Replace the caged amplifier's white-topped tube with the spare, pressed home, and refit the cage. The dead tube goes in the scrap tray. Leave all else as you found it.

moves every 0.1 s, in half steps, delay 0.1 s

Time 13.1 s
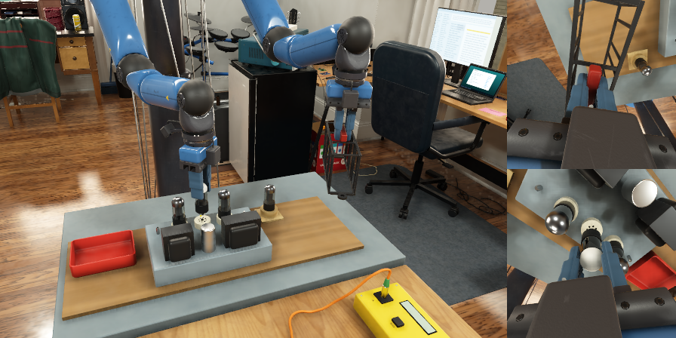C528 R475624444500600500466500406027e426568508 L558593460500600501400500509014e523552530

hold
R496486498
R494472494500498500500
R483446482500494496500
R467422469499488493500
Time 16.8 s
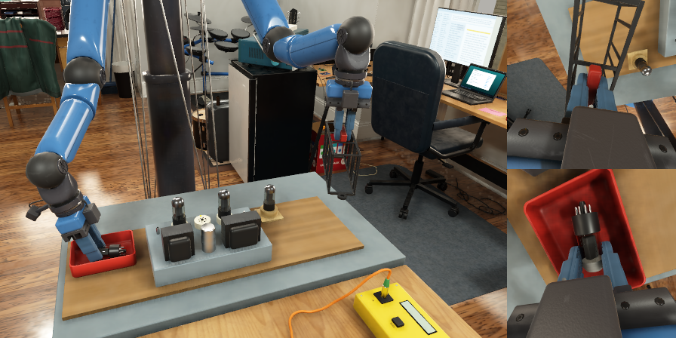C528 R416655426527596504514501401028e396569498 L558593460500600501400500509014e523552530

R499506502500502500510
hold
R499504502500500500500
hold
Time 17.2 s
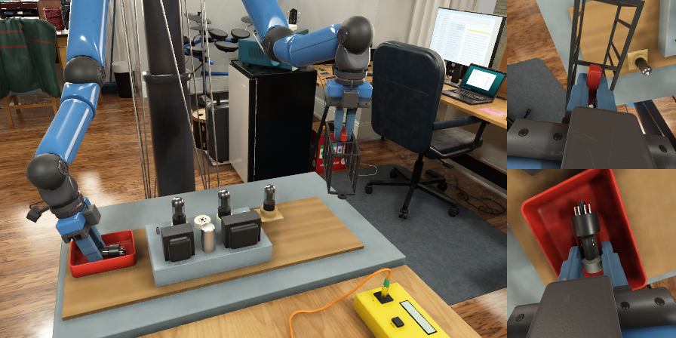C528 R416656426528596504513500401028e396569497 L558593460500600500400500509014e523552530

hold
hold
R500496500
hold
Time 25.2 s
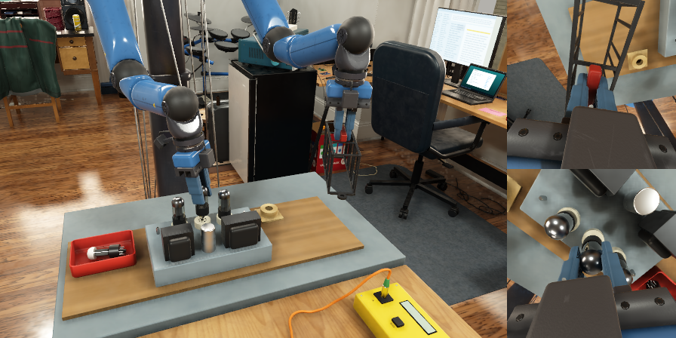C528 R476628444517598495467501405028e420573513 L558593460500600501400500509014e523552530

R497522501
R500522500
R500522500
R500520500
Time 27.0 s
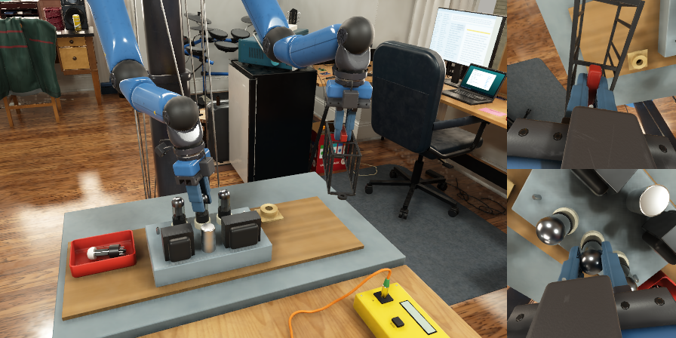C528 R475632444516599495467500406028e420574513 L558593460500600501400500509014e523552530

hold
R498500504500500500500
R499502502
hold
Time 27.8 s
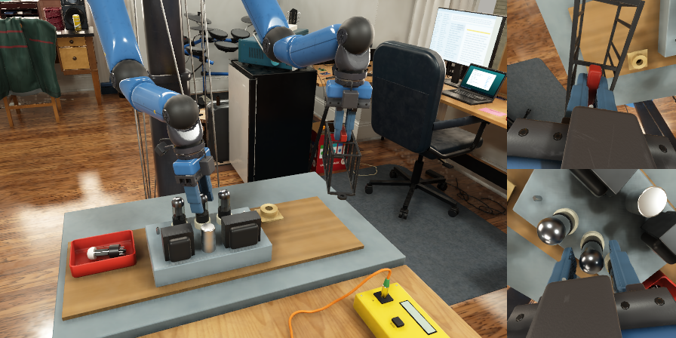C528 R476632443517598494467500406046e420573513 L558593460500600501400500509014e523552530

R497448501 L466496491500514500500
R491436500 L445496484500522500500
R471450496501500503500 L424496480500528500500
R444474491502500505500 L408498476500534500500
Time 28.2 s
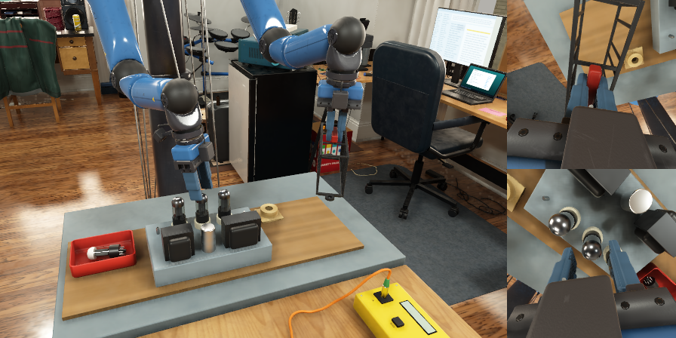C528 R475621443517598494467500406046e420573512 L551593458500600501402500519014e520553529

R420490485503500506500 L402498475500538500500
R401496481505502507500 L404496476500538500500
R395496480504502509500 L405496479499538502500
R395494480502500508500 L404496481499538502500
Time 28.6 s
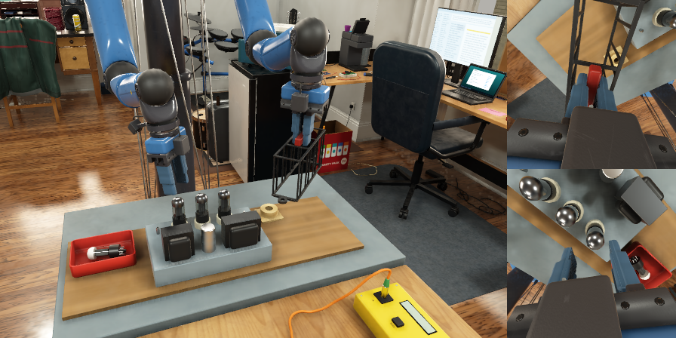C528 R458618440512599496467501406046e414575512 L530593452501600501411500546014e510554527

R395496480502500508500 L405498483500536500500
R395496480503502511500 L405496483500536500500
R397496481503502511500 L404496485500538500500
R403494482502500508500 L403496487500538500500
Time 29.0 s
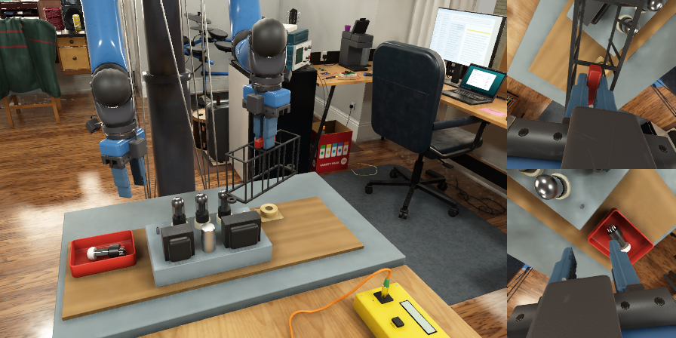C528 R435617435506600499466501406046e407576510 L509593448500600500428500569014e500554525

R425496487501500507500 L403498491500538500500
R452498493502500505500 L404498492499536502500
R477498497 L414498495499532502500
L428500495500528500500
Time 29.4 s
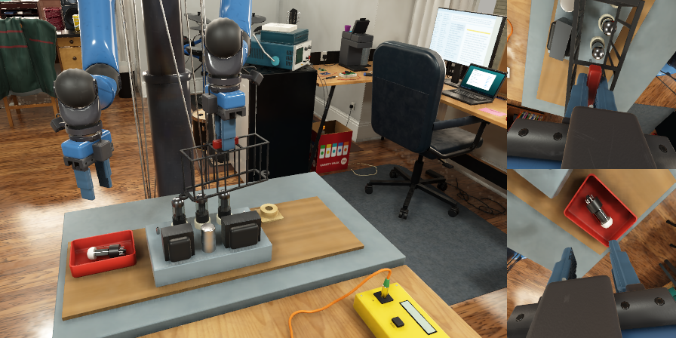C528 R418616432501600500466501406046e402575508 L487594445500600500451500587014e490552523

L449516498500520500500
L470536500499512502500
L490558502
L497572501
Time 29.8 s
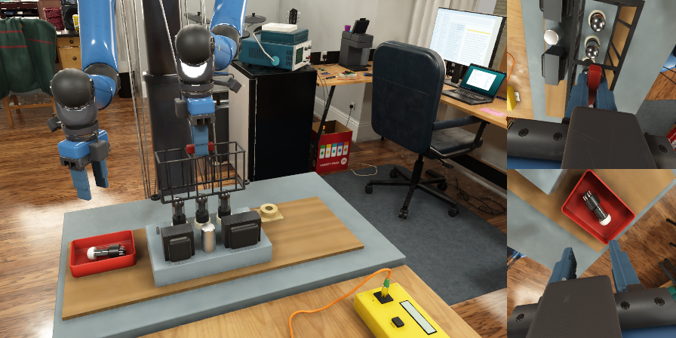C528 R417616432500600501466501406046e402575508 L475598444500600500466500594014e484551523

L499570502
L499556502
L502534501
L502514501
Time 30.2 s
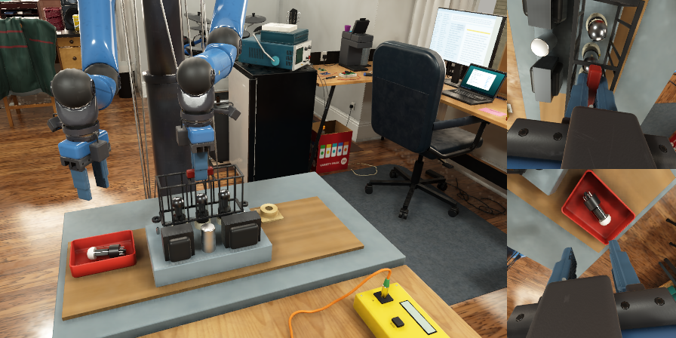C528 R418616432500600500466501406046e402575508 L475614444500600500466500594014e484552524

L499502502
L499498502
hold
hold
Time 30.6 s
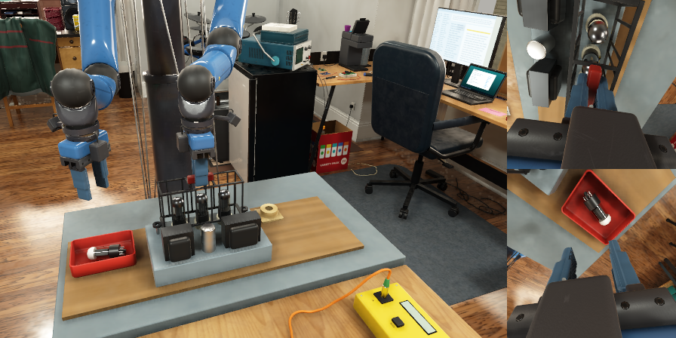C528 R418616432500600500466501406046e402575508 L475616444500600500466500594014e484552524

hold
hold
L500496500
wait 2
L500500500
L501504498
L500510500
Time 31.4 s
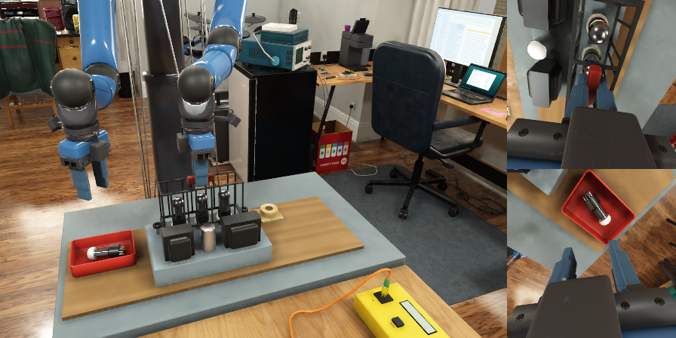C528 R418616432500600500466501406046e402575508 L475617444500600500466500594014e484552523

L499516502
L499520502
L502518501
L500510500
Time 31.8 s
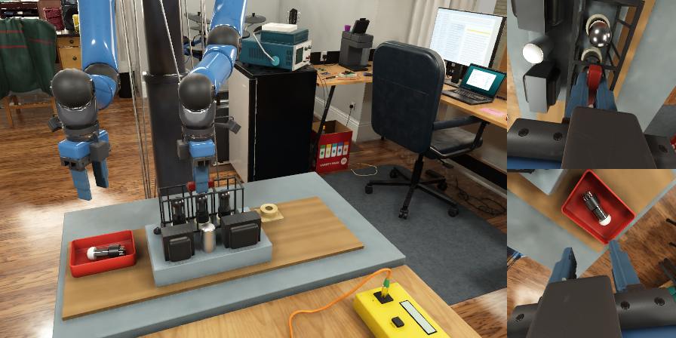C528 R418616432500600500466501406046e402575508 L475621444500600500466500594014e484551523

L500502500
hold
hold
hold
L500504500500500500511
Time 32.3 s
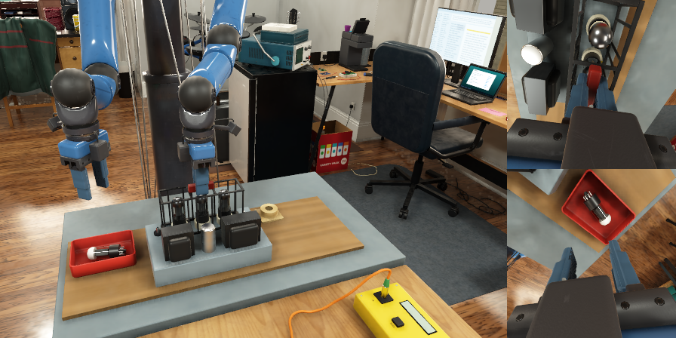C528 R418616432500600500466501406046e402575508 L475622444500600500466500594014e484551522

hold
hold
hold
hold
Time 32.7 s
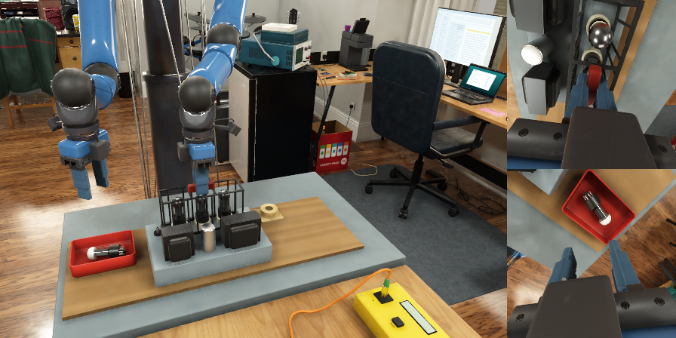C528 R418616432500600500466500406046e402575508 L475622444500600500466500594014e484550522

hold
hold
hold
L501492503
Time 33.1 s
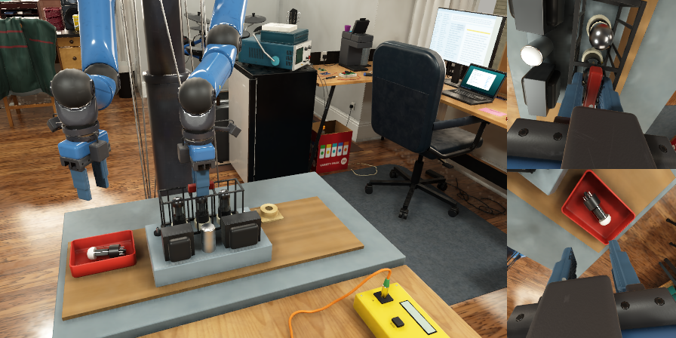C528 R418616432500600501466501406046e402575508 L475622444500600500466500594025e484551522

L501482503
L499460502
L500430500
L507412499501500498540
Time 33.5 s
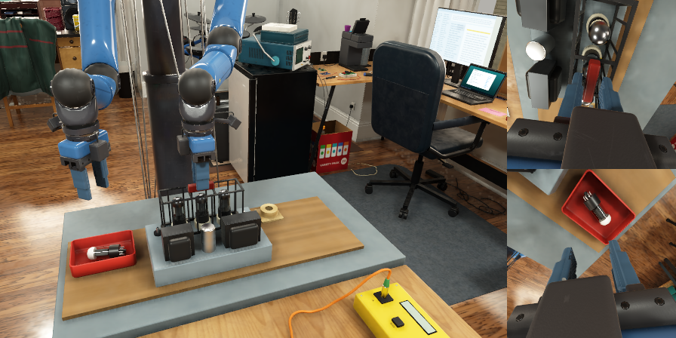C528 R418616432500600500466501406046e402575508 L475616444500600500466500594025e484552523

L518408500501500498540
L538422502500500500540
L562448503502500501538
L563472504
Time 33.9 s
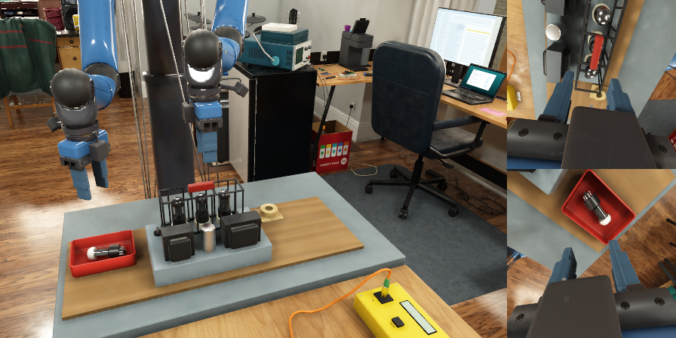C528 R417616432501600500466501406046e402575508 L481598444500600500466500594053e486552523

L545488501
L522498501
hold
hold
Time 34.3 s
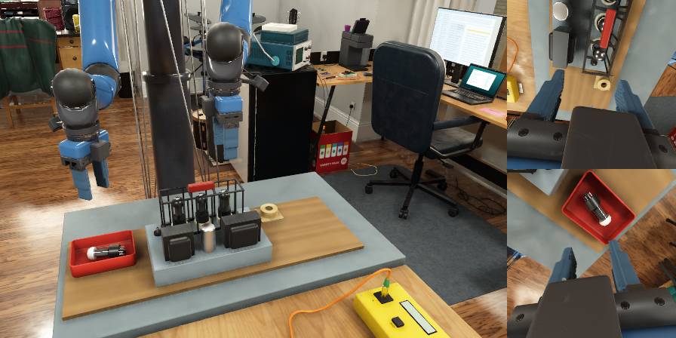C528 R418616432500600500466501406046e402575508 L490595445500600501466499594070e491552523

hold
hold
L502500501
hold
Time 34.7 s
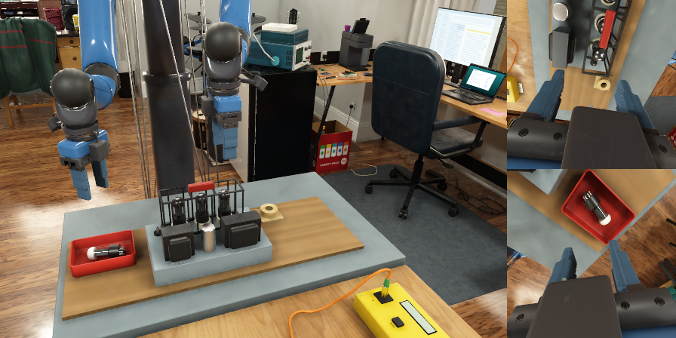C528 R417616432500600500466501406046e402575508 L489595445500600501466499594070e491552523

hold
hold
hold
hold
hold
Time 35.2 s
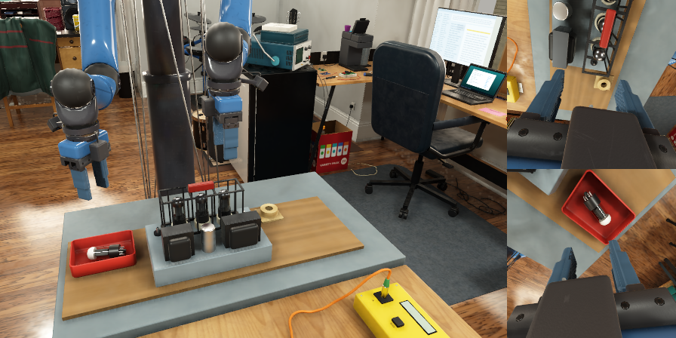C528 R418616432500600500466501406046e402575508 L489595445500600501466499594070e491552523

hold
hold
hold
hold
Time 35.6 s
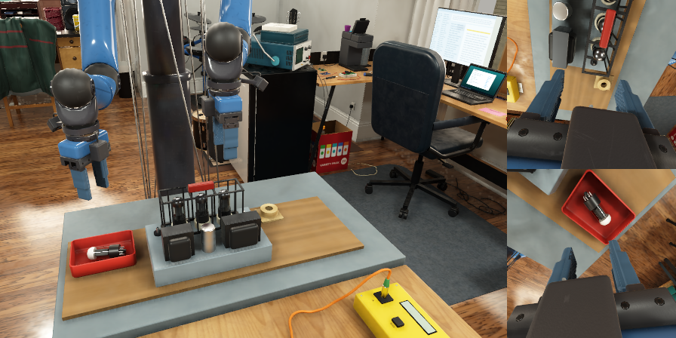C528 R418616432500600500466501406046e402575508 L489595445500600501466499594070e491552523

hold
hold
hold
hold
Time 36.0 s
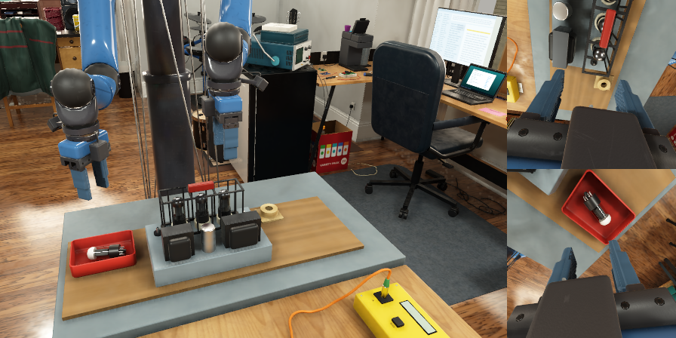C528 R418616432500600500466501406046e402575508 L489595445500600501466499594070e491552523

done
